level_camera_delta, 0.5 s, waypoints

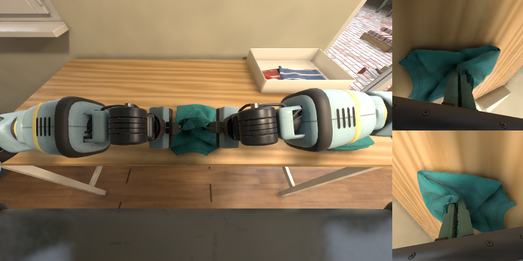R 57 374 272, -32 78 54, 0 57 -82, 5. L -67 372 269, 32 78 54, 0 -57 82, 2. Base. Head 0 55. Camera 1238, 0 82 57, 100 0 0

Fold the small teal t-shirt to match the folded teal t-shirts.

R500506496501500500502 L500506496501500500498 E500500
